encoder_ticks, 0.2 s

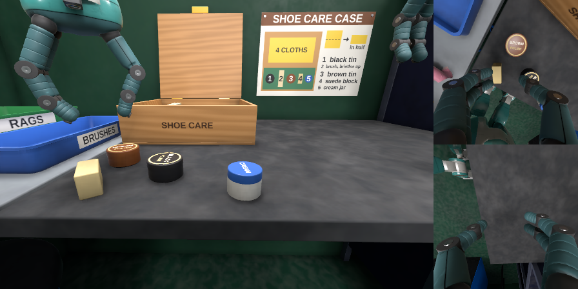R joints 140 96 -88 118 113 -96 53, 435 -293 180, 0 -1 -100, 100 -1 0, 63, tips 0 -41 145, 12 40 147, -12 40 147. L joints 119 74 -70 126 -77 91 20, 419 158 102, 1 -1 -100, 50 -86 1, 43, tips 0 31 145, 12 -30 146, -12 -29 146. Torso joints 328. Base. Head 0 17. Camera 182 0 124, 96 0 -29, 0 -100 0
3643,3137,1046,3386,3337,957,2645,63,0,-41,145,12,40,147,-12,40,147,3400,2891,1256,3481,1175,3083,2275,43,0,31,145,12,-30,146,-12,-29,146,328,0,0,2048,2048,2243

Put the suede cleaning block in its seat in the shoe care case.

3643,3137,1046,3385,3337,957,2645,64,0,-41,145,12,40,147,-12,40,147,3376,2905,1250,3537,1157,3060,2337,44,0,31,145,12,-30,146,-12,-29,146,328,0,0,2048,2050,2242
